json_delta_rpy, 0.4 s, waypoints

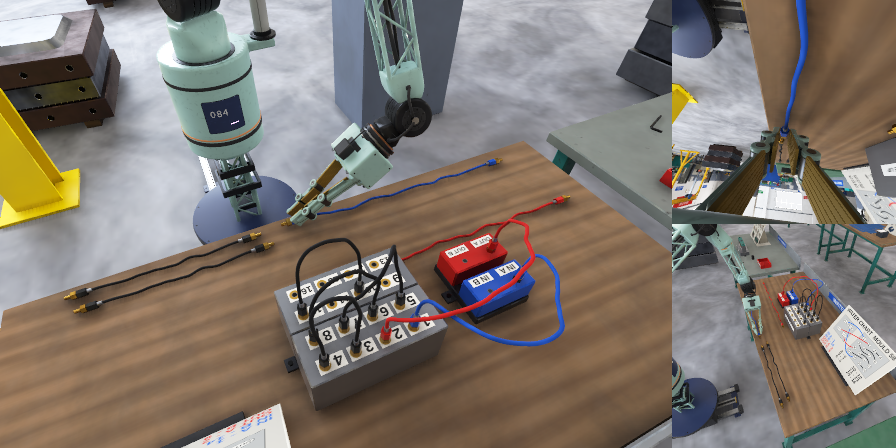R 704 59 43, -4 -80 -60, 100 -5 1, 16. Base. Camera 1355 -116 721, -63 26 -73, 41 91 -3

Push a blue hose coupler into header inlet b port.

{"arm": {"position": {"x": 65.9, "y": 58.3, "z": 41.5}, "rotation": {"roll": 21.9, "pitch": -0.7, "yaw": -9.7}, "grip": 0.00}, "base": {"forward": -0.5, "left": 0.0, "turn_left": 0.0}}
